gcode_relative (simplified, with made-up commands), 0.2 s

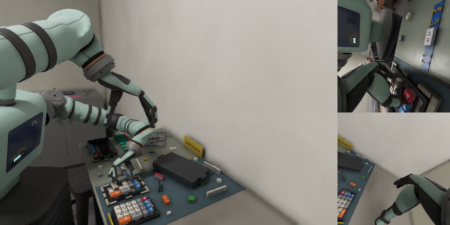R 480 -200 1139, 0 0 -100, 100 0 0, 81, tips 13 -10 103, 18 89 104, 3 90 105. L 425 12 826, 13 -47 -87, 97 26 1, 17, tips 14 -19 91, 14 -60 91, 6 -37 57. Base. Camera 524 -631 1297, 9 95 -30, 100 -9 2

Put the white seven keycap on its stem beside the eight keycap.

T2 G91 G1 X-0.2 Y0.2 Z7.2 A-0.3 B0.0 C0.0 S24.7
T2 M100 (thumb) -0.3 1.1 -0.2
T2 M100 (index) -0.3 -1.4 0.0
T2 M100 (middle) 0.0 -0.3 2.0
